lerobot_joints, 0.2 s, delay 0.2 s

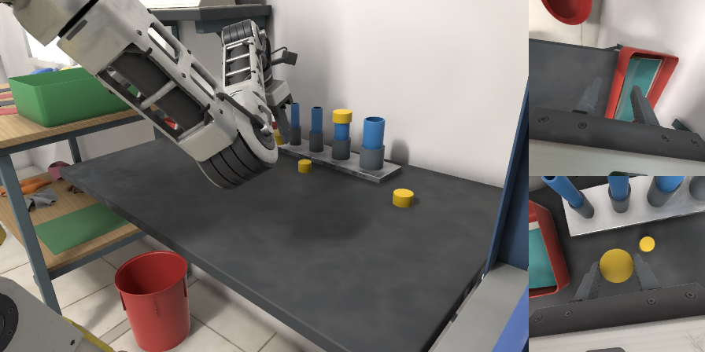R joints 28 26 -23 100 20 -98 42, 511 -255 75, 35 -13 -93, -32 -95 0, 47. L joints 100 29 -125 94 -110 42 -30, 549 111 105, 44 -15 -88, 83 -29 47, 45. Torso joints 403. Base. Camera -212 -583 335, 82 41 -41, 43 -90 -4
{"right_j1.pos": 28.0, "right_j2.pos": 25.7, "right_j3.pos": -23.5, "right_j4.pos": 99.7, "right_j5.pos": 20.0, "right_j6.pos": -98.5, "right_j7.pos": 42.2, "right_grip.pos": 43, "left_j1.pos": 99.9, "left_j2.pos": 28.8, "left_j3.pos": -124.6, "left_j4.pos": 94.3, "left_j5.pos": -110.5, "left_j6.pos": 41.7, "left_j7.pos": -30.1, "left_grip.pos": 41, "t1.pos": 402.9, "forward.pos": 0.0, "left.pos": 0.0, "turn_left.pos": 0.0}

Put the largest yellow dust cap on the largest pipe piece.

{"right_j1.pos": 33.6, "right_j2.pos": 25.6, "right_j3.pos": -21.9, "right_j4.pos": 103.1, "right_j5.pos": 22.4, "right_j6.pos": -107.3, "right_j7.pos": 41.7, "right_grip.pos": 36, "left_j1.pos": 99.9, "left_j2.pos": 28.8, "left_j3.pos": -124.6, "left_j4.pos": 94.3, "left_j5.pos": -110.5, "left_j6.pos": 41.7, "left_j7.pos": -30.1, "left_grip.pos": 41, "t1.pos": 402.9, "forward.pos": 0.0, "left.pos": 0.0, "turn_left.pos": 0.0}
